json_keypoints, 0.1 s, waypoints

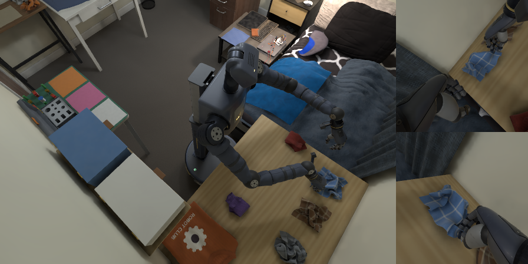R 681 -25 26, 7 0 -100, 99 7 7, 0, tips 16 45 122, 19 59 125, 3 58 124, -13 54 122, -28 55 109. L 666 221 98, 2 -1 -100, -85 53 -2, 22, tips 15 -28 124, 21 -66 125, 4 -65 125, -13 -66 122, -28 -68 109. Base. Camera 262 -601 1310, -25 36 -90, 86 52 -3
{"right": {"points": [672.1, -24.8, 145.9, 670.6, -25.4, 25.5, 690.5, -24.0, 26.9], "thumb": [15.8, 45.1, 121.9], "index": [18.6, 59.0, 125.1], "middle": [3.4, 57.8, 124.2], "ring": [-12.7, 53.5, 121.7], "little": [-27.5, 55.5, 109.3]}, "left": {"points": [664.2, 222.6, 217.7, 648.5, 232.1, 97.2, 684.4, 209.8, 98.2], "thumb": [15.0, -28.2, 124.4], "index": [20.7, -65.5, 125.0], "middle": [4.0, -65.3, 124.9], "ring": [-12.5, -65.9, 121.5], "little": [-27.6, -68.0, 109.1]}, "base": [0.0, 0.0, 0.000]}

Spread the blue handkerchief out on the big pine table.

{"right": {"points": [663.2, -43.6, 150.1, 662.1, -43.3, 29.7, 681.8, -40.2, 31.2], "thumb": [19.4, 69.7, 108.8], "index": [19.4, 40.8, 117.7], "middle": [4.4, 49.8, 121.2], "ring": [-12.7, 53.9, 121.7], "little": [-27.4, 55.8, 109.3]}, "left": {"points": [664.3, 222.2, 217.5, 648.7, 231.8, 97.1, 684.2, 209.8, 98.0], "thumb": [15.2, -27.9, 124.3], "index": [20.7, -64.7, 125.0], "middle": [4.0, -65.2, 124.8], "ring": [-12.6, -65.8, 121.6], "little": [-27.6, -67.9, 109.1]}, "base": [1.0, 0.0, -0.001]}
